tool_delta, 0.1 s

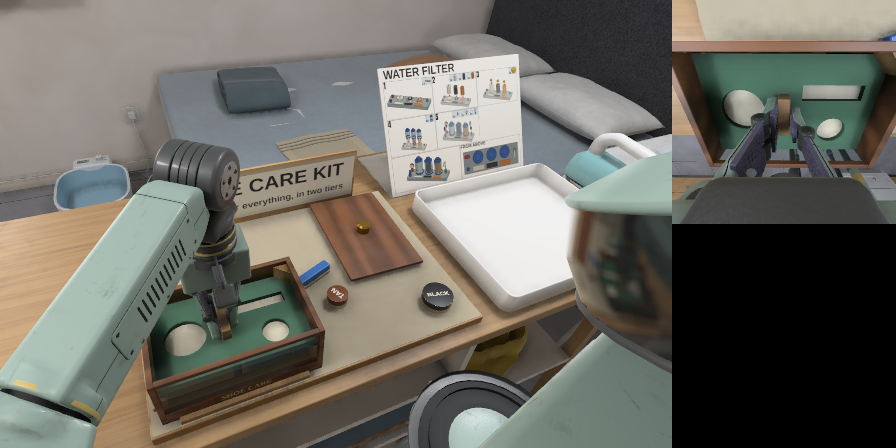R -131 507 370, -1 100 -1, 92 1 40, 13. Base. Camera 1458, 4 65 76, 100 -6 0

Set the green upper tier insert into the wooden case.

R500500504500500500494 B500500500
